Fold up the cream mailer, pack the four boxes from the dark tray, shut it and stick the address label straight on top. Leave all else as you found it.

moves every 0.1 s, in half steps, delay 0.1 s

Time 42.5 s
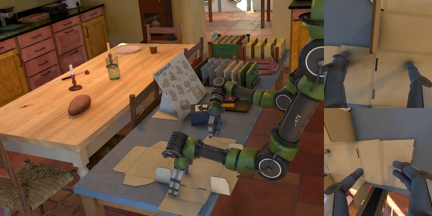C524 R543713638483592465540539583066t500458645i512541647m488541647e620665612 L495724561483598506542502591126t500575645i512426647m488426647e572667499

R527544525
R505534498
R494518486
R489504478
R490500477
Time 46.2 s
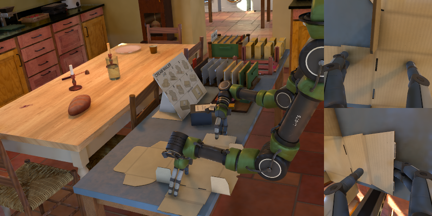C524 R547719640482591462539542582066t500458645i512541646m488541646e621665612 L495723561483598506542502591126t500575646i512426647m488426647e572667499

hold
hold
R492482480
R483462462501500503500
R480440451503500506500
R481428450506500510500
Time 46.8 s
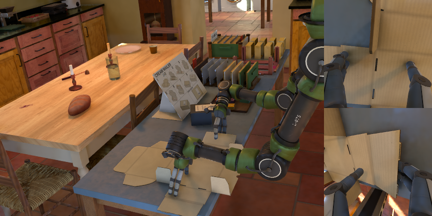C524 R545716636481591462538542582066t500458645i512541646m488541646e622666609 L495724562483598506542502591126t500575646i512426647m488426647e572667499

R479428444505500512500
R475434435505500512500 Lt500495502
R471446426503500511500
R466454422503500511500i500497501
R464462416m500498501
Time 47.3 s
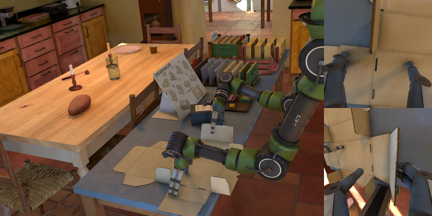C524 R539701623474591467535541584068t500458645i512543646m488543646e626669601 L495724562483598506542502591126t500575646i512426647m488426647e572667499

R463468415502498505500i500496501m500497501
R463474415
R461480415498500504500m500496500
R462494417i500500499 Lt500496502
R465510424m500495500
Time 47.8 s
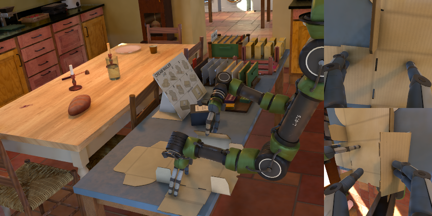C524 R531695605471590468533541585066t500458645i512540647m488542647e626670595 L495724561483598506542502591126t500575646i512426647m488426647e572667499

R473530439
R481538459i500501500
R498510495m500501500
R515476532500500500500m500505501 Lt500495501
R533460571m500507501 Lm500519505
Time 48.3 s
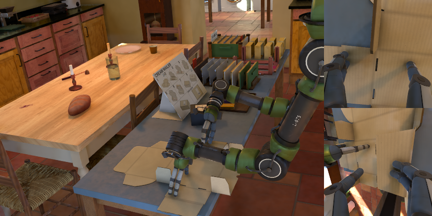C524 R527698596471590467533542584062t500458645i512541647m488534646e626670593 L495723561483598506542502591126t500576646i512426647m488427647e572667499

R544470594m500508501
R549492606m500507500 Lt500495502
R550508609m500505500
R544516597 Lt500494502m500519505
R537516580m500499500
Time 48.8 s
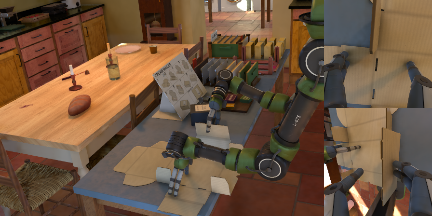C524 R536694616470590467533542584067t500458645i512541647m488543647e626669599 L495724561483598505542502591126t500575645i512426647m488426647e572667499

R524512550m500498500 Lt500494503
hold
R503502506m500498500
hold
hold
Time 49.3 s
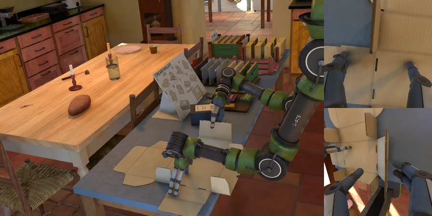C524 R541696625471590467533542584066t500458645i512541647m488541647e626669602 L495724561483598506542502591126t500575646i512426647m488426647e572667499

R525500482503508495500t500493500i500507500m500506500 L504518497
R553502462507518490500 L504520497
R587504441513528484500t500495500 Lm500519505
R602504429515534481500 L504522497
R598506423512540481500 L504524497501502498500
